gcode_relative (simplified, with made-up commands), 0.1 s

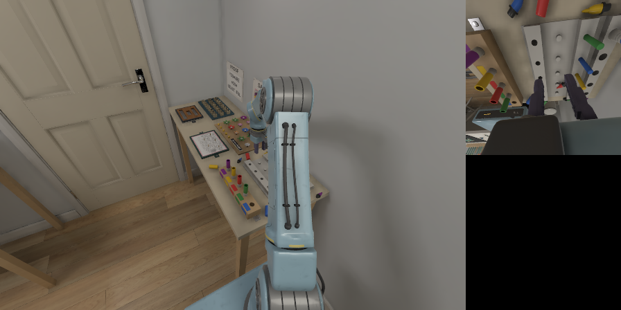R 557 -246 105, -7 -2 -100, 12 -99 1, 31. Camera 15 147 663, 67 -34 -66, -45 -89 0

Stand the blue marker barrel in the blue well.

G91 G1 X2.8 Y-24.3 Z0.4 A-0.1 B0.6 C6.7 S31.0
